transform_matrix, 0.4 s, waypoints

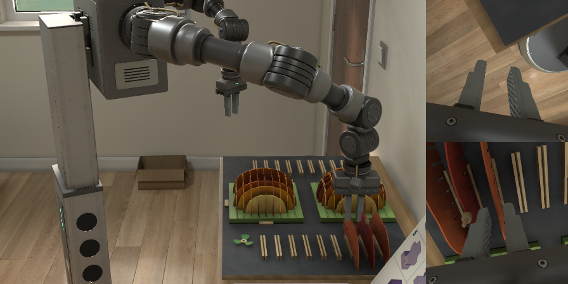R 486 -568 117, 0 0 -100, -91 41 0, 16. L 454 115 185, 0 0 -100, -92 -40 0, 26. Base. Camera -353 -1663 888, 35 85 -39, 92 -39 -2
right matrix: -0.408 -0.913 0.002 0.486 -0.913 0.408 -0.005 -0.568 0.003 -0.004 -1.000 0.117; gripper: 0.016
left matrix: 0.398 -0.917 0.001 0.454 -0.917 -0.398 0.001 0.115 -0.001 -0.001 -1.000 0.185; gripper: 0.026
base: 0.000 0.000 0.000

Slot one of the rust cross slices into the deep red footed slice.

right matrix: -0.408 -0.913 0.002 0.487 -0.913 0.408 0.001 -0.568 -0.002 -0.001 -1.000 0.104
left matrix: 0.398 -0.918 0.000 0.454 -0.918 -0.398 0.001 0.115 -0.001 0.000 -1.000 0.185
